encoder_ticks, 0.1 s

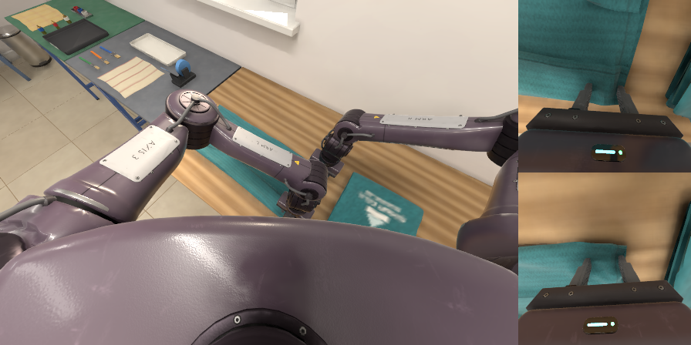R joints 86 46 -119 100 -59 -8 -3, 433 -228 17, 0 0 -100, -57 -82 0, 51. L joints 77 -12 -114 93 -69 -14 161, 262 -109 16, 0 0 -100, -57 -83 0, 46. Torso joints 755. Base. Camera 116 0 664, 44 2 -90, 4 -100 0
3029,2567,689,3184,1382,1958,2019,51,2923,1912,749,3107,1263,1884,3877,46,755,0,0,2048

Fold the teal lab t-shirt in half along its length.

3026,2566,688,3181,1385,1958,2016,50,2922,1911,746,3103,1263,1885,3875,48,754,0,0,2048
